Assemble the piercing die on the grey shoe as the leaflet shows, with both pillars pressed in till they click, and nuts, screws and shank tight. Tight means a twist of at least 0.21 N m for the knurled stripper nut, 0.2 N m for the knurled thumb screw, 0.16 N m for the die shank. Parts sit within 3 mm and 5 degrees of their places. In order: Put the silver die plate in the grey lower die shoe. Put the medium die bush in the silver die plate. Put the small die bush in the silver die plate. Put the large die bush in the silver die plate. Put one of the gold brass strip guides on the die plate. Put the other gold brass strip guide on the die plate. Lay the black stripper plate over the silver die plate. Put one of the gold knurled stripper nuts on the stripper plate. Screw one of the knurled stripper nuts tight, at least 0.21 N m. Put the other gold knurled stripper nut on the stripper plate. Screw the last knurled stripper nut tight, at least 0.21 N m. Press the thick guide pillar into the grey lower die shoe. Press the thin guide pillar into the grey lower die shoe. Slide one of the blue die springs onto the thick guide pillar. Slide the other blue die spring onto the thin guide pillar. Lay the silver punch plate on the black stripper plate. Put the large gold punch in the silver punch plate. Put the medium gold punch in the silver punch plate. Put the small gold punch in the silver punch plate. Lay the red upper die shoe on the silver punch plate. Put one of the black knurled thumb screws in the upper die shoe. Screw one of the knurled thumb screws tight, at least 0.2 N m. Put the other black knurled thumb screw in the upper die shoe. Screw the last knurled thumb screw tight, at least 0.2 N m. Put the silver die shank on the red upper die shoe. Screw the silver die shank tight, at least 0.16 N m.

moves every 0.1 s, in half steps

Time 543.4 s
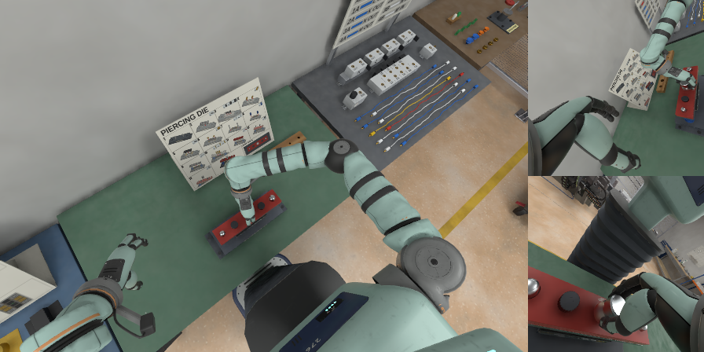C568 R503710295500600501511501401026t513519604i520558606m506558606e563641318 L447638254500600500510500401066t512500604i520421605m505421605e425604161

R504498502500600502500t501505499i499498499m499496499
R504498502498600502500t500502500i500499500m500499500e578490523
R504496502498586502500t500499500i500501500m500501500
R504496500498516502500t500498500i500501500
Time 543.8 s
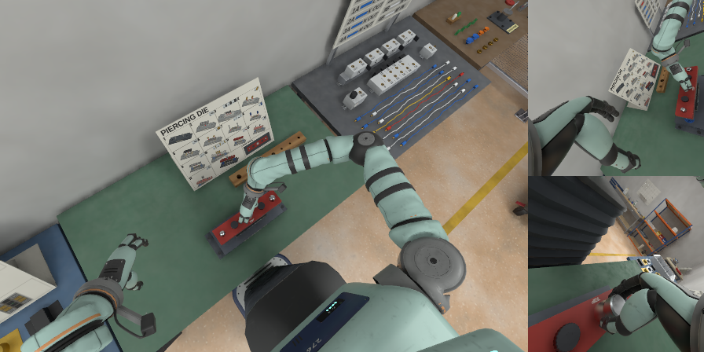C568 R503710295500600501451501413028t512518605i521559606m506560606e579638323 L447638254500600500510500401066t512500604i520421605m505421605e425604161

R504498500500442500500t500497500i500502500m500501500
R502498498500408500500t500497500i500502500m500502499
R502498498500400500500t500496500i500505500m500505499
R502498498500400500500t500498500i500504500m500505499e414496471
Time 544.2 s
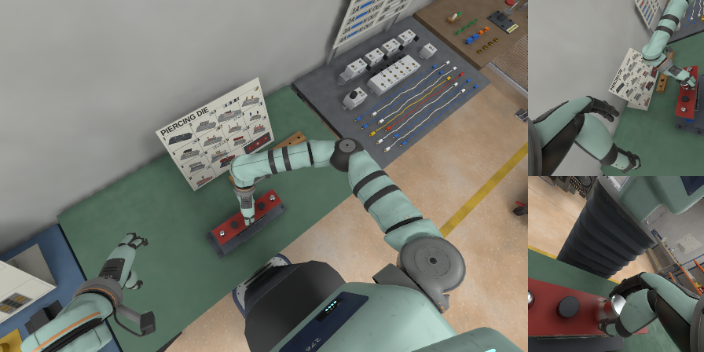C568 R503710295499600500516500401035t512515605i520563606m506563606e567642320 L446638254500600500510500401066t512500604i520421605m505421605e425604162

R502496498502400500500m500503500
R504496498502400500500
R504496498502400500500m500499500
R504498498504400500500
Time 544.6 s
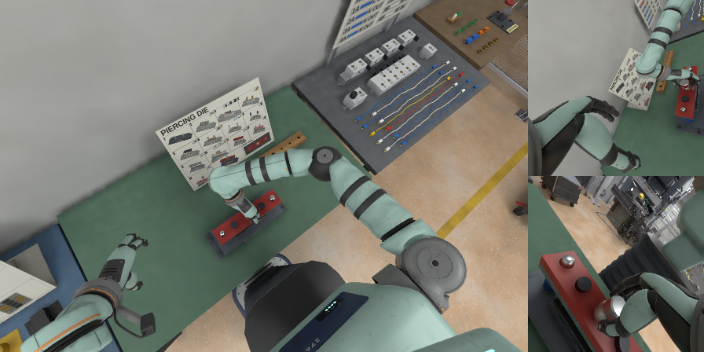C568 R503710295499600499579500439038t512514605i520565606m506565606e552640313 L447638254500600500510500401066t512500604i520421605m505421605e425604161

R502498500504400498500
R502498500504400498500i500499500
R504496500502400500500t500503500i500496500m500497500
R504496500502400500500t500505500i500494500m500494500
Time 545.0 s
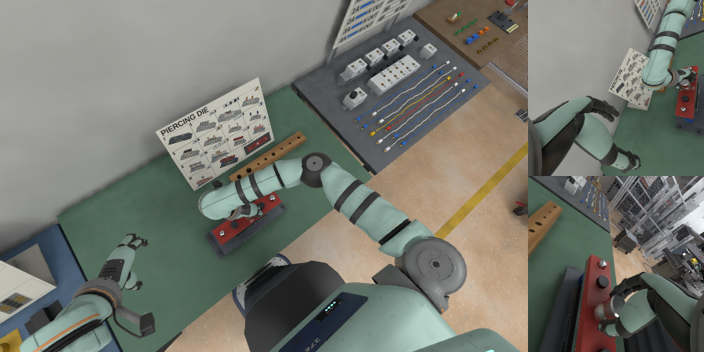C568 R503710295500600500599500511035t512515605i520562606m506563606e545640308 L446638254500600500510500401066t512500604i520421605m505421605e425604162

R504498500502408500500i500494500
R504498498502444500500t500505500i500494500m500494500
R504498498502480500500t500499500i500494500m500494500
R502498500t500502499i499498499m500499499
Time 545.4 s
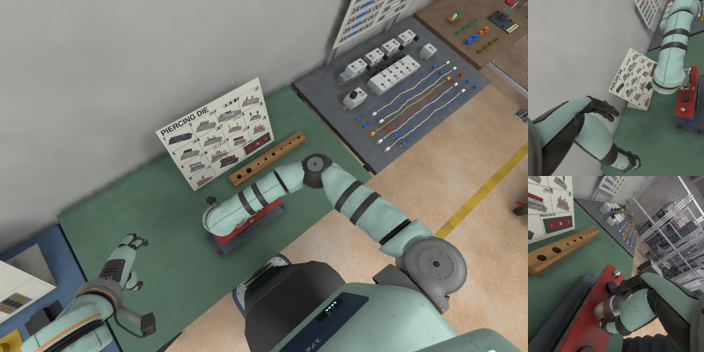C568 R503710295500600501589500545028t513517605i521557606m506557606e546642308 L447638254500600500510500401066t512500604i520421605m505421605e425604162

Rt500507499i499497499m500498499
R502498500500508500500
R502498500500544500500t500507499i500496499
R502498500500580502500m500497499
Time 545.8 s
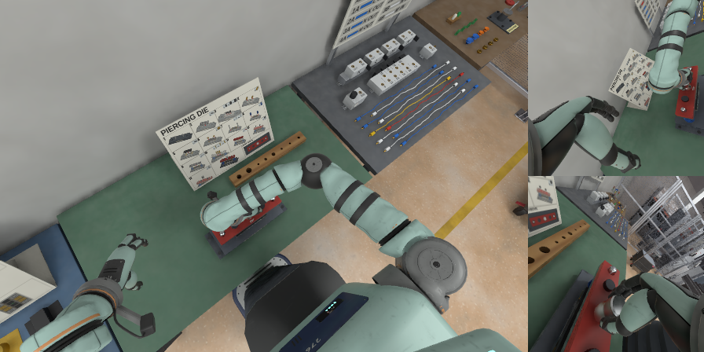C568 R503710295500600501597500523026t512519604i521557606m506558606e545641308 L446638254500600500510500401066t512500604i520421605m505421605e425604162

R504496500500596502500
R504496500498600500500i499496499
R502498500498600500500
R502496500500600502500
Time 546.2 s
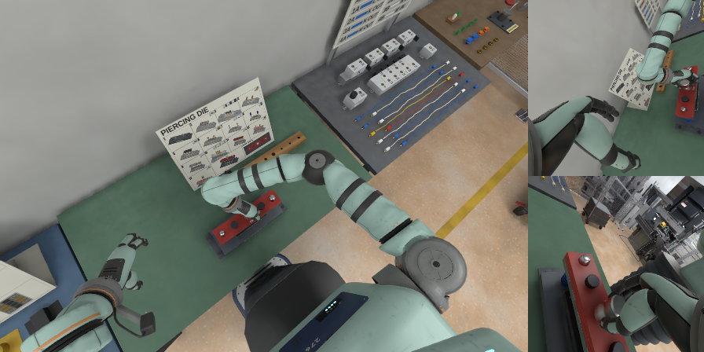C568 R503710295500600501587500451026t511519604i521558605m506559606e547639309 L447638254500600500510500401066t512500604i520421605m505421605e425604162

R504496498500600502500
R504496500500600502500
R502498500498600500500e566506533
R502498500498600502500t503505499
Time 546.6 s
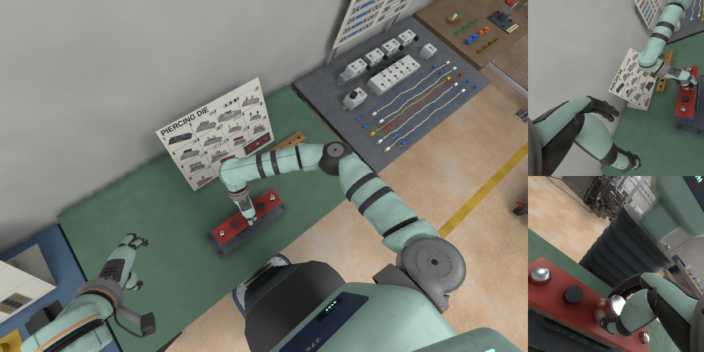C568 R503710295500600501529501404026t512519604i521557605m506558605e559641316 L447638254500600500510500401066t512500604i520421605m505421605e425604161

R504496500500600502500
R504496500500600502500t502504499i499497499e582494529
R504498502498600502500t500502500i500499500m500499500
R504498502498586502500t499500500i500501500m500501500
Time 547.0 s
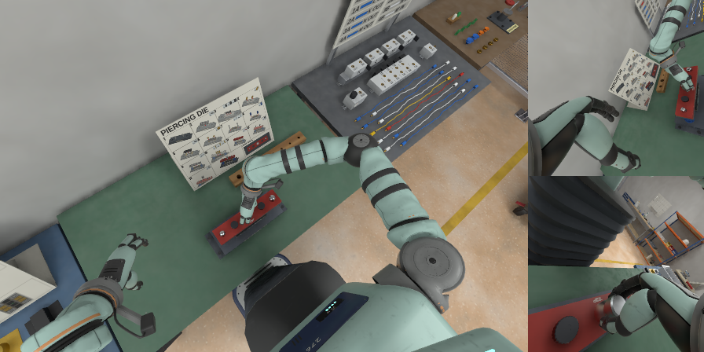C568 R503710295501600501457501410027t513519604i521558605m506559606e576640323 L447638254500600500510500401066t512500604i520421605m505421605e425604161

R504496500498516502500t499498500i500501500m500502500
R504496500500442502500t500498500i500502500m500502500
R502498500500408500500t500497500i500502500m500502500e428508481
R500498498500400500500t500496500i500504500m500503500
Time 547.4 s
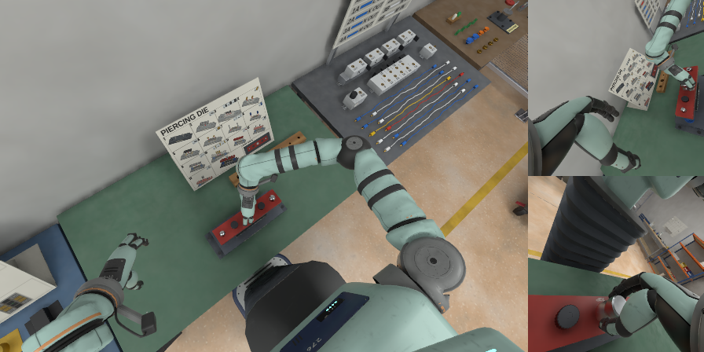C568 R503710296500600500496500400032t512516604i521561606m506562606e571641321 L447638254500600500510500401066t512500604i520421605m505421605e425604162

R500496498500398500500t500497500i500503500
R502496498502400500500i500503500
R504496498502400500500
R504498498502400498500e428488461
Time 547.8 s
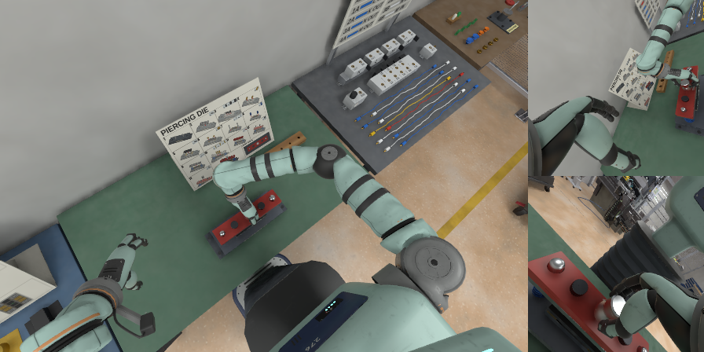C568 R503710295499600499566500425037t512514604i521564606m506564606e555641314 L446638254500600500510500401066t512500604i520421605m505421605e425604161

R504498498504400498500t501500500
R504496500504398500500i499500499
R502498500502400500500
R502498500502400500500t500503500i499496500m500496499
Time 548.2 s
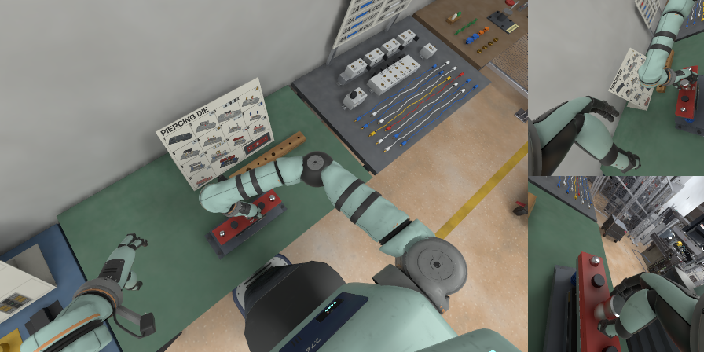C568 R503710295500600499600500491037t513514604i520564605m506564606e546640308 L446638254500600500510500401066t512500604i520421605m505421605e425604162

R504498500502400500500t500505500m500494499
R504498498502406500500
R504498498502442500500t500504500i500495500m500495500
R504496500502480500500t500499500i500495500m499500500
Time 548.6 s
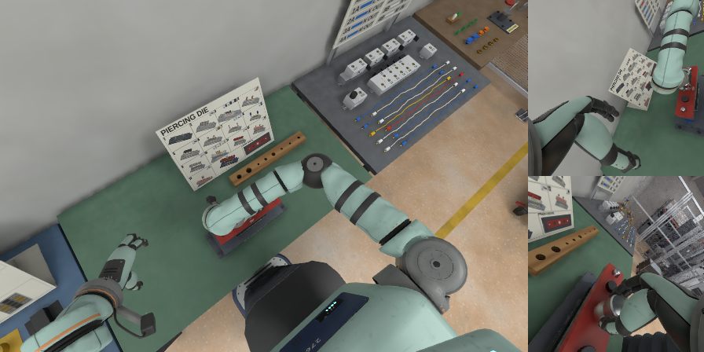C568 R503710295500600500590500544028t513518604i520559605m506558605e546641308 L447638254500600500510500401066t512500604i520421605m505421605e425604162

Ri500495500m500501500
R502498500t500503500i500499500m500499500
R502498498500508500500t500507499m500497499
R502498498500544500500t500505499i500499499
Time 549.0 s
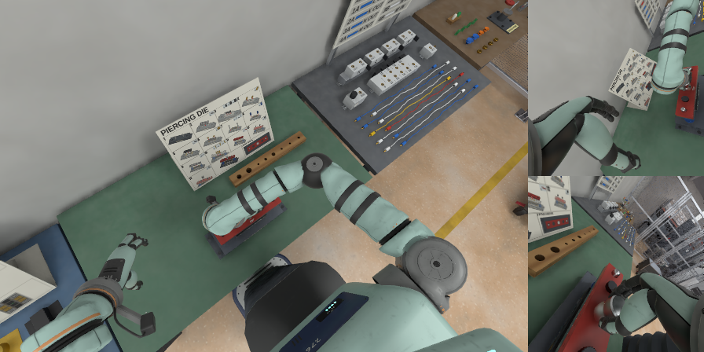C568 R503710295500600500592500538027t513518604i520558606m505558605e546641308 L447638254500600500510500401066t512500604i520421605m505421605e425604162

R502498500500580502500t500505499i500497499m500497499
R504496500500596502500
R504496500500600500500
R502496500498600500500m500497500
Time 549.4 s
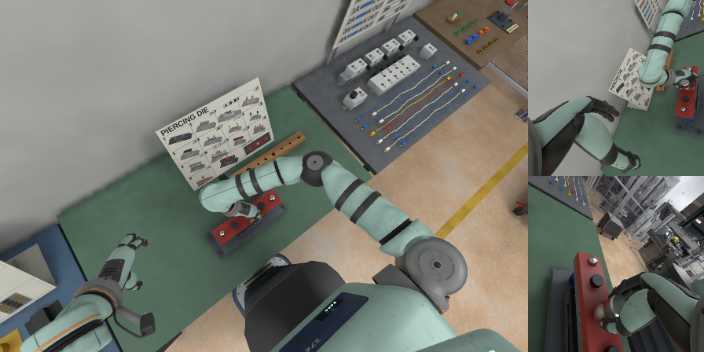C568 R503710295500600501595500468027t512519604i520558605m506558605e545639308 L446638254500600500510500401066t512500604i520421605m505421605e425604162

R502496500498598502500t502505499i499497499
R504496500500598502500i499496499m500496499
R504498500500600500500
R504498500498600500500
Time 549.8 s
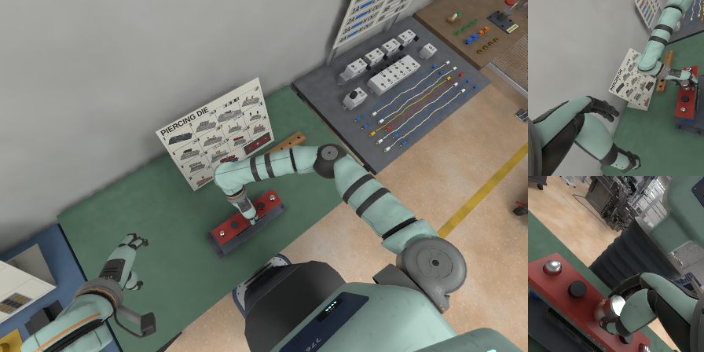C568 R503710295500600501547500412026t512519604i520558605m506558605e555640314 L447638254500600500510500401066t512500604i520421605m505421605e425604161

R504496500500600502500t502506499
R504498502500600502500e582500533
R504498502498600502500t501504500i499497500
R504496502500600502500t500501500i500499500m500499500
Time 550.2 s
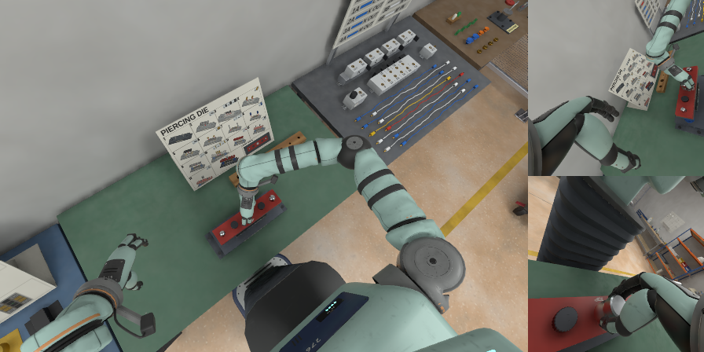C568 R503710295501600501473501404026t513519604i520558605m506558605e572640321 L447638254500600500510500401066t512500604i520421605m505421605e425604161

R504496500500586502500t500499500i500500499m500501500
R504498500498516502500t500498500i500501500m500501500
R504498500498442502500t500498500i500502500m500502500e460510490
R502498500500406500500t500497500i500502500m500502500
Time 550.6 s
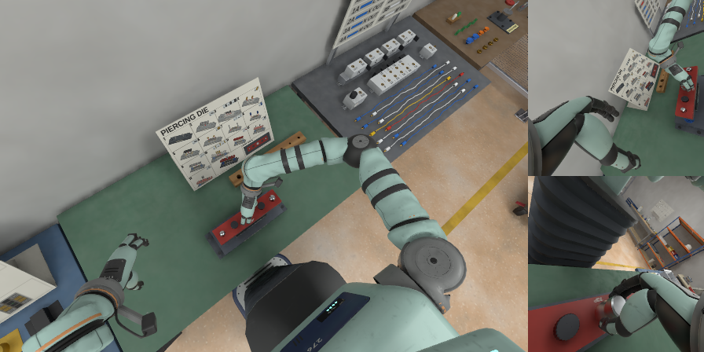C568 R503710295500600500478500403031t513517604i520560605m506561606e575640322 L447638254500600500510500401066t512500604i520421605m505421605e425604162

R500498498500400500500t500497500i500503500m500502500
R502496498500400500500t500498500i500502500m500502499
R504496498502400500500i500502500m500503499e418494467
R504496498502400500500m500502500
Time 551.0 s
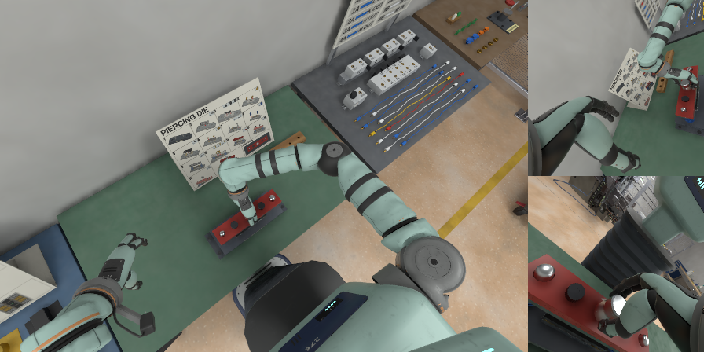C568 R503710295499600499551500414036t513515604i520563605m506564605e559641316 L446638254500600500510500401066t512500604i520421605m505421605e425604161

R504496498502400500500i500501500
R504498498504400500500i500501500
R502498500504400500500
R502498500504400498500
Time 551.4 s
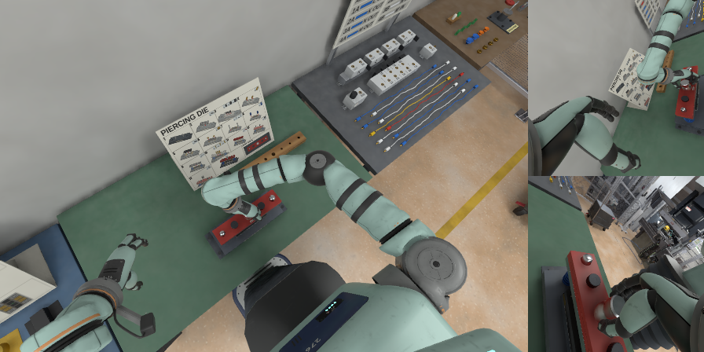C568 R503710295499600499596500472037t513515604i520564605m506564605e547640309 L446638254500600500510500401066t512500604i520421605m505421605e425604161

R504498500502400500500t500503500i500497500m500497500
R504498500502400500500t500505500i500495500m500495500
R504496498502406500500m500495500
R504496498502442500500t500504500i500495500m500494500
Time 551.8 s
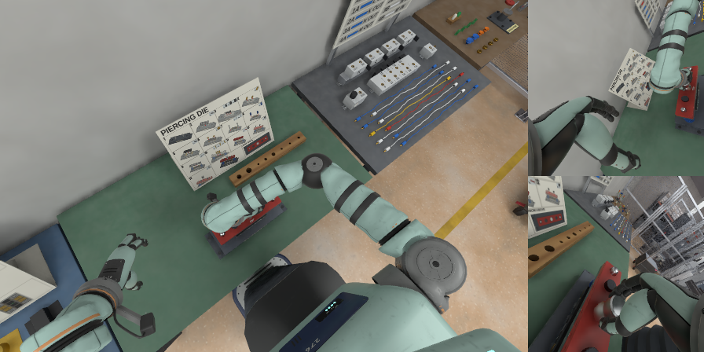C568 R503710295500600500591500541029t513518604i520559605m506560605e546641308 L447638254500600500510500401066t512500604i520421605m505421605e425604162

R502498500502480500500t500499500i500495500m500495500
Ri500495500m500494500
Rt500504499i499499499m500498499
R502498500500508502500t500508499i499499499
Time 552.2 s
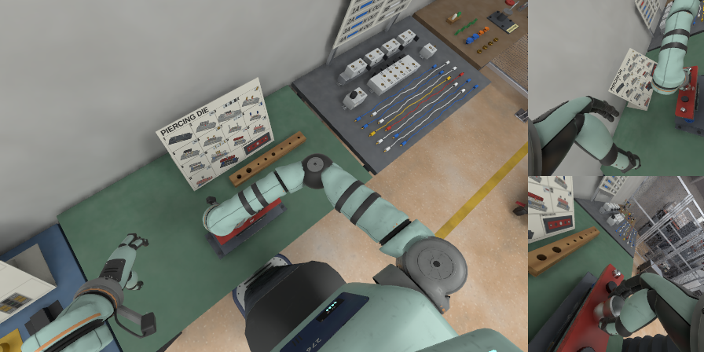C568 R503710295500600500590500544027t513517604i520557605m506557606e546642308 L447638254500600500510500401066t512500604i520421605m505421605e425604162

R502498498500544502500
R502498500500580500500t500506499
R502498500500596500500t501505499
R504498500500600500500i500497500m499497499
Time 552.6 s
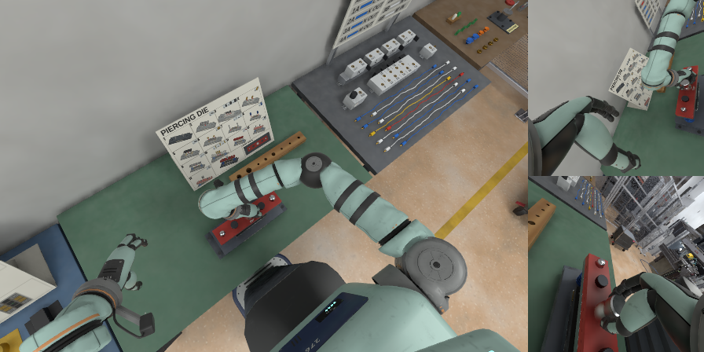C568 R503710295500600501599500486027t512519604i520558605m506559605e545640308 L446638254500600500510500401066t512500604i520421605m505421605e425604162

R504496500500600502500t502504500m499496499
R504496500500600502500
R504498500498600502500t503505499
R504498500498600502500
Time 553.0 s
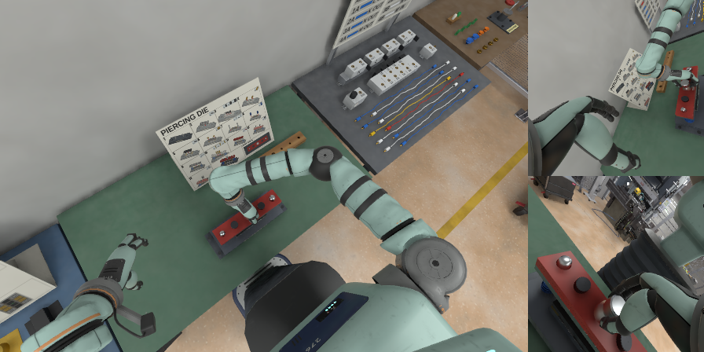C568 R503710295500600501563501422026t512519604i520558605m505558605e552640313 L447638254500600500510500401066t512500604i520421605m505421605e425604162

R504498500498600500500e566502535
R504498500498600500500
R504498500500600502500
R504496502500600502500t501504499i499498499m500498499
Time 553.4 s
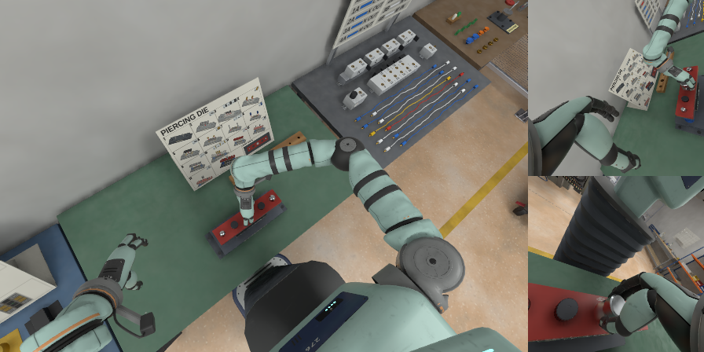C568 R503710295500600501492501400026t513519604i521558606m505558605e568641320 L446638254500600500510500401066t512500604i520421605m505421605e425604161

R506498502498600502500t500501500i500499500m500499500e580490523
R506498500498586502500t500499500i500501500m500501500
R504496500500516502500t500498500i500501500m500501500
R502498500500440502500t500498500i500502500m500501500
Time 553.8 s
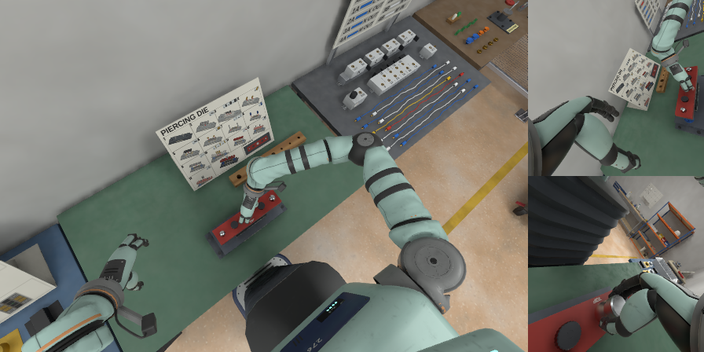C568 R503710295500600501461501408029t513518604i521560606m505560606e578639323 L447638254500600500510500401066t512500604i520421605m505421605e425604161

R500498500500406500500t500497500i500502500m500502500
R500498498500400500500t500497500i500503500m500503500
R502496498500400500500t500498500e416496471
R504496496502400500500i500503500m500503499
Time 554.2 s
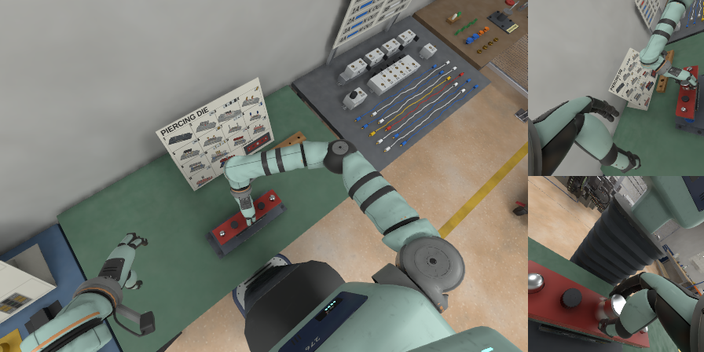C568 R503710295499600499534500406035t513515604i521563606m505563606e563641318 L446638254500600500510500401066t512500604i520421605m505421605e425604162

R504496498502400500500
R504496498502400498500m500501500
R504498498504400498500
R502498500504400500500
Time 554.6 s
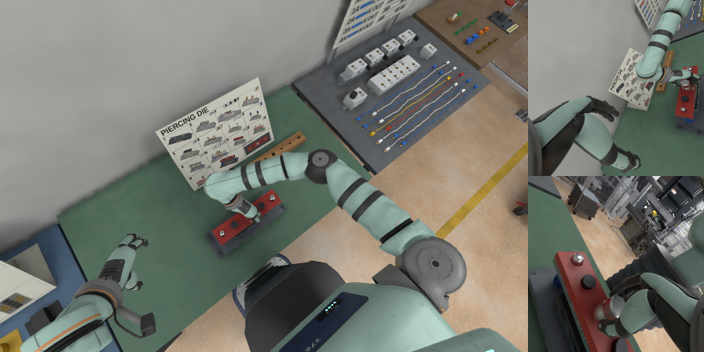C568 R503710295500600499589500455037t513515604i521564606m505565605e549641311 L447638254500600500510500401066t512500604i520421605m505421605e425604161

R502498500502400500500
R504498500502400500500t500502501i499496500m501497500
R504498500502400500500t500505501i499494500m501495500
R504496498502406500500i500494500m500494500
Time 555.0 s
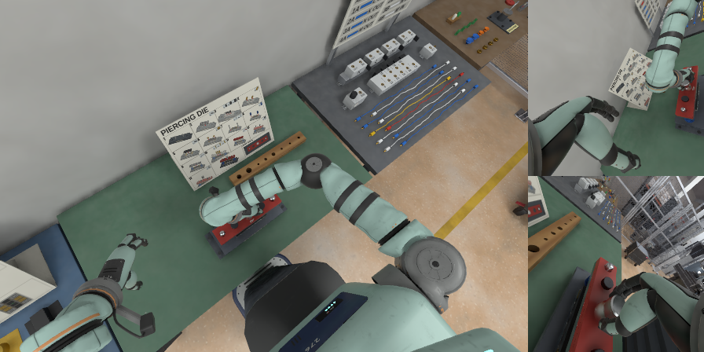C568 R503710295500600499596500529030t513517605i520560606m506561606e545641308 L446638254500600500510500401066t512500604i520421605m505421605e425604162

R504496498502442500500t500505500i500494500m500494500
Rt500501500i500494500m500494500
Rt500502499i500498499m500499499
R502498500t500507498i500497499m500498499
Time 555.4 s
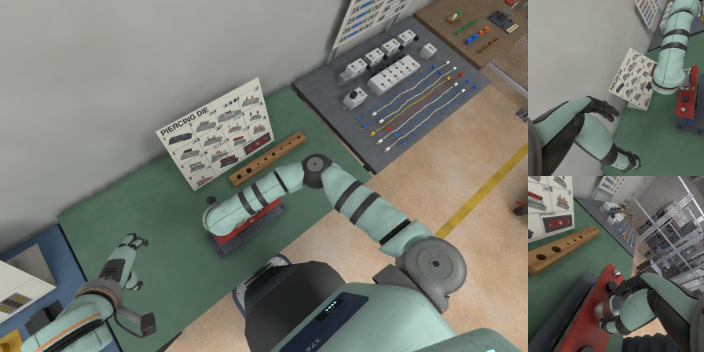C568 R503710295500600500590500544027t513518605i520558606m505558606e546642308 L447638254500600500510500401066t512500604i520421605m505421605e425604162

R502498500500508502500t500510498
R502498500500542502500
R502498500500578500500t500508499i499496499m500497499
R504498500500596500500
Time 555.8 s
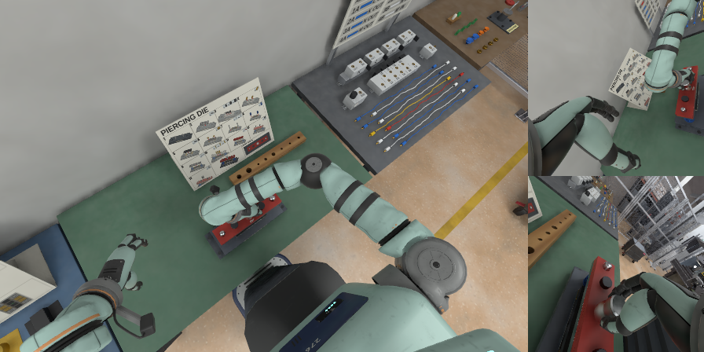C568 R503710295500600500600500505026t512520605i521558606m506558605e545641308 L446638254500600500510500401066t512500604i520421605m505421605e425604162

R504498500500600500500t502507499
R504496500500600500500
R504496500500600502500
R504498500500598502500
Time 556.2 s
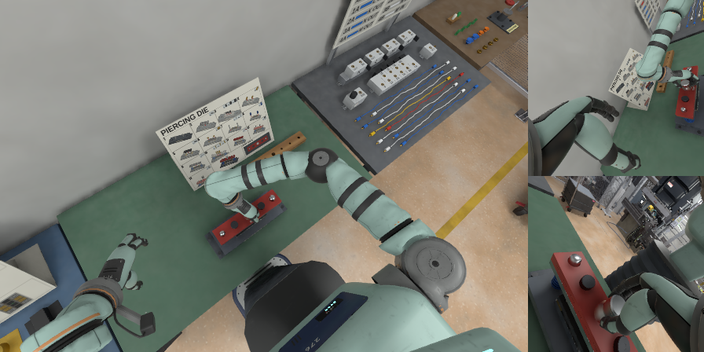C568 R503710295500600501576501435026t512519605i520558605m506558605e549640311 L446638254500600500510500401066t512500604i520421605m505421605e425604162

R504498500498598502500
R504498500498600502500e566500535
R504496500498600500500
R504498500500600500500
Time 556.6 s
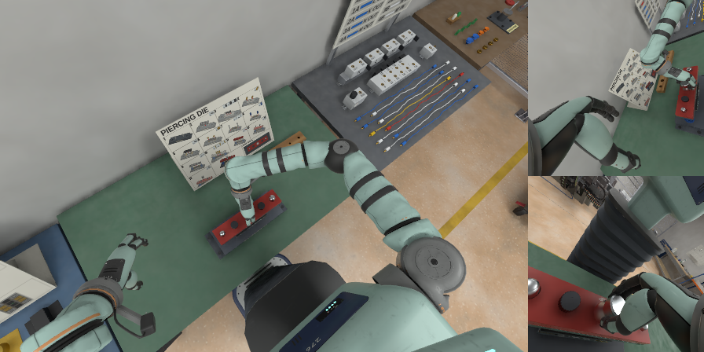C568 R503710295501600501510501401026t512519605i520558605m506558605e563640318 L447638254500600500510500401066t512500604i520421605m505421605e425604161

R504498500500600502500t502505499i499497499m500497499
R504496500500598502500t501502500i500499500m500499500
R504498500498584502500t500499500i500501500m500501500e564486517
R504498500498516502500i500501500m500501500
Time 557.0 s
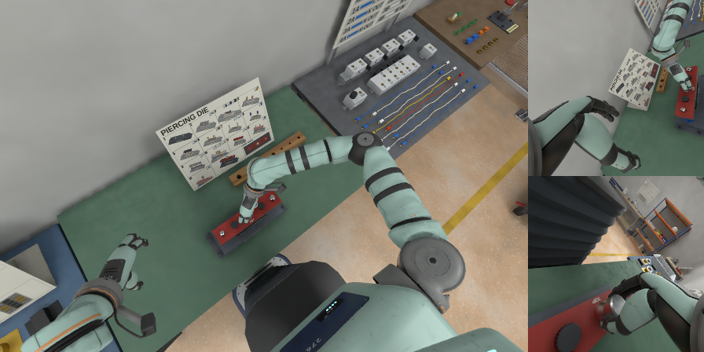C568 R503710295501600500450501413028t512519605i521559606m506560606e579639323 L447638254500600500510500401066t512500604i520421605m505421605e425604161

R504496500500440502500t500498500i500502500m500502500
R502498498500406502500t500497500i500502500m500502500
R500498498500400500500t500495500i500505500m500504500
R500496498502400500500t500497500i500504500e414498469
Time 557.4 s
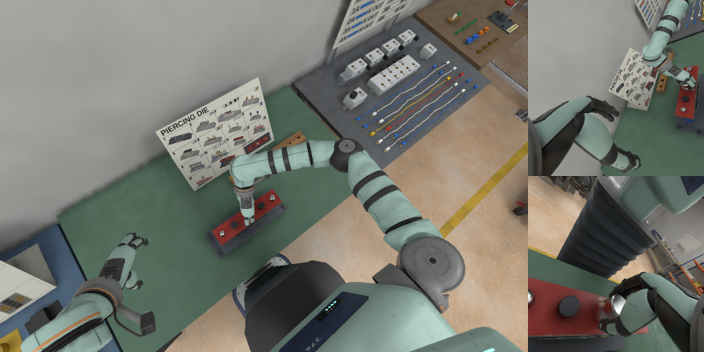C568 R503710295500600500515500401035t512515605i520563606m506563606e567642319 L446638254500600500510500401066t512500604i520421605m505421605e425604162

R504496498502400500500
R504496498502400500500t501500500
R504498498502398500500
R504498498502398500500m500499500e440490467
